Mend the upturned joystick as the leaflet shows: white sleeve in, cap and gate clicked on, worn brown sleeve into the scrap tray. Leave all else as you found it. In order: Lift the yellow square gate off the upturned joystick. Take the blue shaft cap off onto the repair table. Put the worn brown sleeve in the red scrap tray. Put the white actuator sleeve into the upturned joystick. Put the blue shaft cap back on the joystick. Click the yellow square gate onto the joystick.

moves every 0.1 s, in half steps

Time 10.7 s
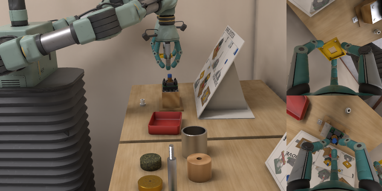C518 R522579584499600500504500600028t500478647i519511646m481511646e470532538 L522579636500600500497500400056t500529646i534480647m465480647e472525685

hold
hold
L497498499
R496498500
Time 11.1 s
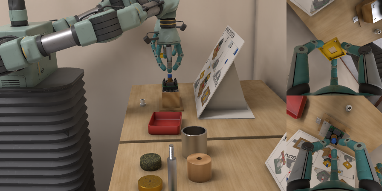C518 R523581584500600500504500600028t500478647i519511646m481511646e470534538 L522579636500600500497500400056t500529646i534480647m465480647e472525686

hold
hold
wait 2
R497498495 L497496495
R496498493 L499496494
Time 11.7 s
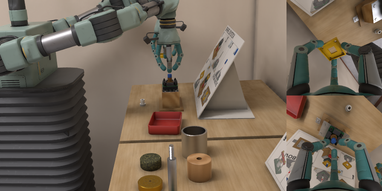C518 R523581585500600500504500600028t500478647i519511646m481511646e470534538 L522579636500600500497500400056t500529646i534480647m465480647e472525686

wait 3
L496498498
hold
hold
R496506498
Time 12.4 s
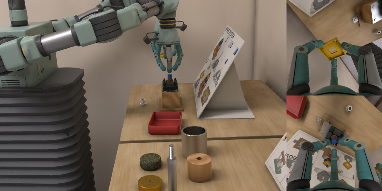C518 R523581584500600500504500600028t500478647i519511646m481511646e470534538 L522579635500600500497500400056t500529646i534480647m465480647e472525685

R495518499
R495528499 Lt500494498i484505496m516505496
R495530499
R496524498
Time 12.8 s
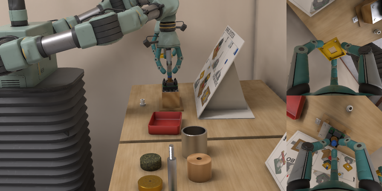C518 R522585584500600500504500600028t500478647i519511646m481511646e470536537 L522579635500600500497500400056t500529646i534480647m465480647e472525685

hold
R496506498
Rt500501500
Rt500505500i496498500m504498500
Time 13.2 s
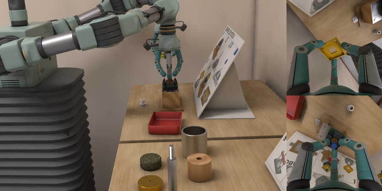C518 R522587584500600500504500600027t500478647i519511646m481511646e471538536 L522579635500600500497500400056t500529646i534480647m465480647e472525685

Rt500505500
Rt500505500i496498500m504498500
Rt500505500i496497500m504497500
Rt500505500i496497500m504497500
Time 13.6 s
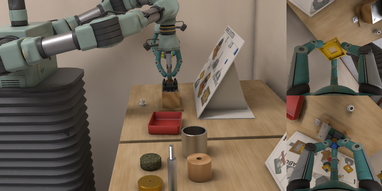C518 R522587584500600500504500600018t500484647i515509647m485509647e471538536 L522579635500600500497500400056t500529646i534480647m465480647e472525685

R497498499t500505500i496497500m504497500
Rt500501500i495498500m500500499
Ri498499500m500500499
Rt500511494i488493492m514492492
Rt500519490i480488486m523487486
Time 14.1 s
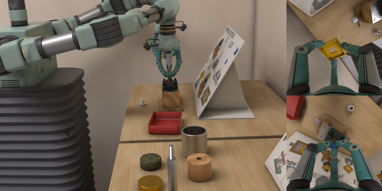C518 R522587584500600500504500600011t500487647i511506647m487508646e471538536 L522579635500600500497500400056t500529646i534480647m465480647e472525685

Rt500517491i482490488m521488488
Rt500519490i480489486m522487486
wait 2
R497496499i479489486
R497492499 Lt500495499m516504496
R497488499
R497484499
R497474499t500520488i477488483m524485483
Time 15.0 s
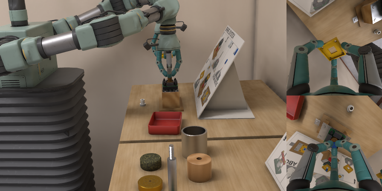C518 R522586584500600500504500600009t500488647i510505646m488507646e471537536 L522579635500600500497500400056t500529646i534480647m466479647e472525685

R494462497t500523486i474486480m527483480
R478464490t500518490i479489486m521486486
R459468477
R429484461
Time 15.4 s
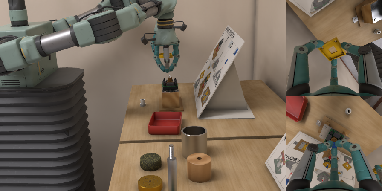C518 R520582583500600500504500600009t500489646i510505646m488507646e470534535 L522579635500600500497500400056t500529646i534480647m466479647e472525685

R403504448m522486485e485522395
R389532440e480540382
R389556440t500519489i478489485m523485484e479558388
R402582446t500521487i475487482m526483481e481576403
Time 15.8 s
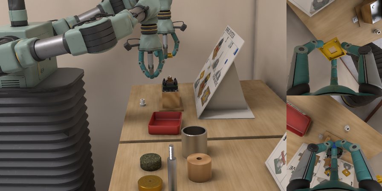C518 R504586574501600500504500600009t500489646i510506646m488507646e467538517 L522579635500600500497500400056t500529646i534480647m466479647e472526685

R419604457t500523485i473486479m528482478
R441618470t500524484i472485477m530481476
R461620481t500519489i478488484m524484483
R478606490t500517490i480489486m522485485
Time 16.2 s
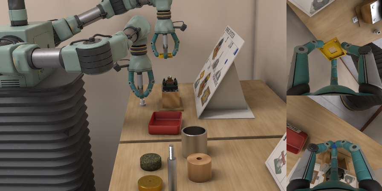C518 R495604569500600500504500600008t500489646i510506646m488507646e465551507 L522579635500600500497500400056t500529646i534480647m466479647e472525685

R488584495
R495560499
R496540500t500513493i484492490m517489489
R497524499500498500500t500505498i494497497m506496497
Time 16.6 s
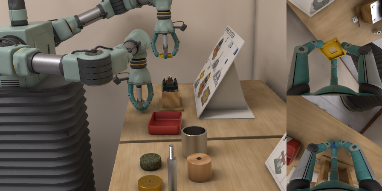C518 R494614569500600500504500600009t500489646i510506646m487507647e464559505 L522579635500600500497500400056t500529646i534480647m466479647e472525685

R497512499t500499500i501500500m499500500
Rt500498500i502501500m498501500
Rt500497500i503502500m498501500
Rt500497499i503502499m497502499
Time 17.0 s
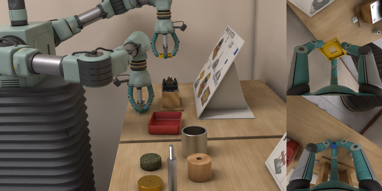C518 R494615569500600500503500600015t500485647i512507646m485509647e464560505 L522579635500600500497500400056t500529646i534480647m466479647e472525685

Rt500492499i506504500m494503499
Rt500493500m496502500
Ri505502501
hold
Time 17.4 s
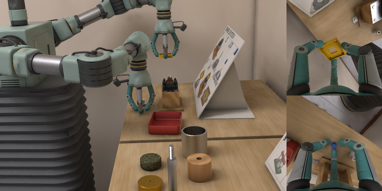C518 R494615569500600500503500600027t500478646i518510646m480511647e464560505 L522579635500600500497500400056t500529646i534480647m466479647e472525685

hold
R498498501i501501500
R499498503
hold
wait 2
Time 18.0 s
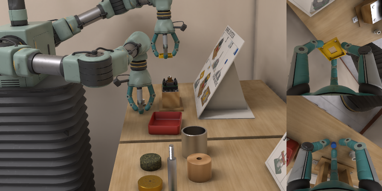C518 R494615569500600500503500600028t500478647i519511646m480511647e464561506 L522579635500600500497500400056t500529646i534480647m466479647e472525685

hold
R497484499
R497468499
R500444500
R501422502
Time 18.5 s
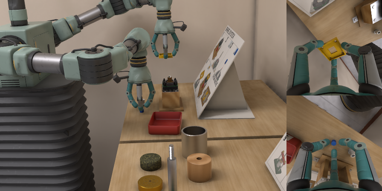C518 R495610569500600500503500600028t500478647i519511646m480511647e464558506 L522579635500600500497500400056t500529646i534480647m466479647e472525685

R510396506
R521378513
R544372523
R564378535
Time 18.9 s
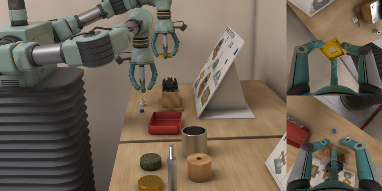C518 R499593571500600500503500600028t500478647i519511646m480511647e465547509 L522579635500600500497500400056t500529646i534480647m466479647e472525685

R585400548
R604424555
R611456560
R607484556
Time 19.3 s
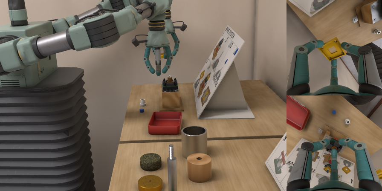C518 R512582578499600500503500600028t500478647i519511646m480511647e468535525 L522579635500600500497500400056t500529646i534480647m466479647e472525685

R578518543
R545544525
R518550508
R504544500t500504500i497498500m504498500
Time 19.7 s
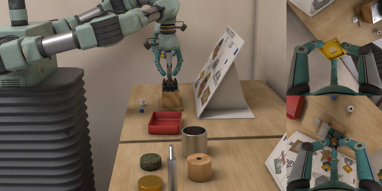C518 R522587584499600500503500600028t500478647i519511646m480511647e471537537 L522579635500600500497500400056t500529646i534480647m466479647e472525685

R500528496t500505500m505498500
Rt500505500i496498500m505498500
R497506499t500505500i496498500m505497500
Rt500505500i496498500m505497500
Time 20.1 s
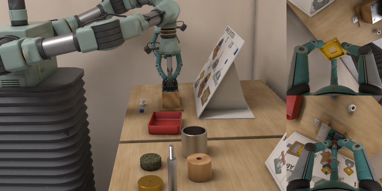C518 R523590584500600500503500600018t500484647i516509646m485509647e471540536 L522579635500600500497500400056t500529646i534480647m466479647e472525685

Rt500505500i496498500m505497500
Rt500501500i496498500m505497499
Rt500502499i499499499m503498498
Rt500506497i494496497m507496496
Rt500510495i489494494m512493493
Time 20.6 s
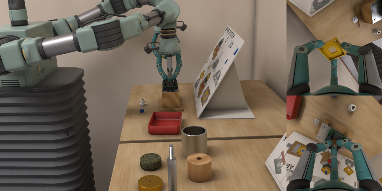C518 R523590584500600500503500600013t500486647i513508646m488507647e471540536 L522579635500600500497500400056t500529646i534480647m466479647e472525685

Rt500512494i487493492m515492491
R495498499
Rm514493492
R494498497i488493493
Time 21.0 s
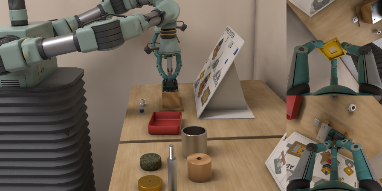C518 R523590584500600500503500600010t500487646i512507646m489506646e471540536 L522579635500600500497500400056t500529646i534480647m466479647e472525685

hold
hold
hold
R495486499
R495472499
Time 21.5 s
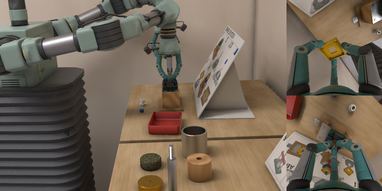C518 R523590584500600500503500600010t500487646i512507646m489506647e471540535 L522579635500600500497500400056t500529646i534480647m466479647e472525685

R495448499
R494430494
R490430471
R485440439
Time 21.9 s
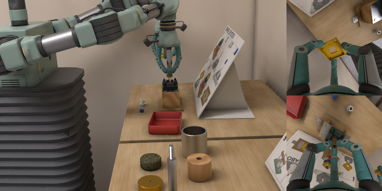C518 R522582583500600500503500600010t500487646i512507646m489506647e470534536 L522579635500600500497500400056t500529646i534480647m466479647e472525685

R482462402
R480480378t500507497i492494496m509495495
R478490362
R476496359
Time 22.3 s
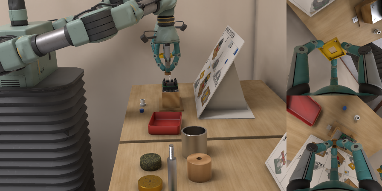C518 R520578567500600500503500600011t500487646i513507646m489506646e467531522 L522579635500600500497500400056t500529646i534480647m466479647e472525685

R475502357i491495495e466514393
R474512360e460520396
R476532366
R478552374
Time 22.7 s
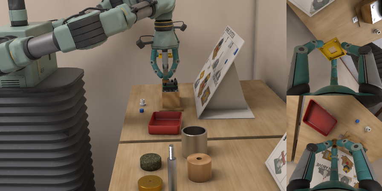C518 R517579546500600500503500600011t500487646i513507646m489507646e460533505 L522579635500600500497500400056t500529646i534480647m466479647e472525685

R482578393
R485598414
R490612443
R492612466
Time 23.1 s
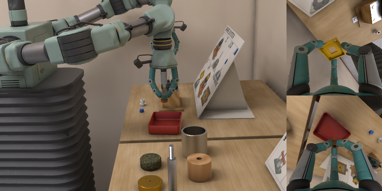C518 R515590532500600500503500600011t500487646i513507646m489507646e456542493 L522578635500600500497500400056t500529646i534480647m466479647e472525685

R495602484
R496586493
R496564498
R497544499t500506498i493496497m506496497
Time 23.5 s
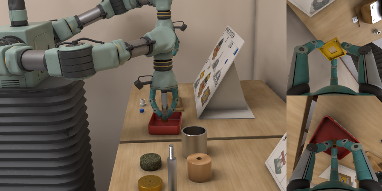C518 R515608529500600500503500600011t500487646i513507646m489507646e455551490 L522579635500600500497500400056t500529646i534480647m466479647e472525685

R498524501t500502499i497499499m502498499
R498512501t500499500i501500500m499500500
Rt500498500i502501500m498501500
Rt500497500i503502500m497502500
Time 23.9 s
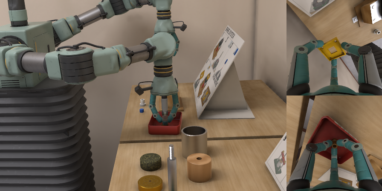C518 R515611529500600500503500600014t500485647i515508646m488507647e455553490 L522579635500600500497500400056t500529646i534480647m466479647e472525685

Rt500496500i504502500m497502500
Rt500493500i505503500m494504500
Rt500495500i502502500m495503500
Ri501501500
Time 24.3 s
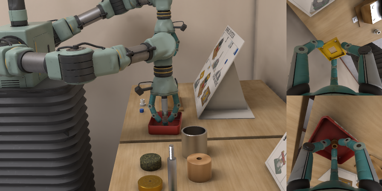C518 R515611529500600500503500600024t500480647i519510646m484510647e455554490 L522579635500600500497500400056t500529646i534480647m466479647e472525685

hold
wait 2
R498498504
hold
hold
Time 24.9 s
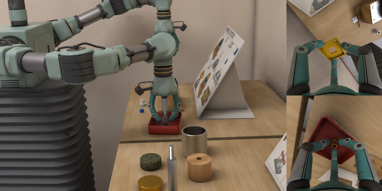C518 R515611529500600500503500600027t500478647i519511646m481511647e455554490 L522579635500600500497500400056t500529646i534480647m466479647e472525685

hold
R498496501
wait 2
R498484501
R498468501
R498446501
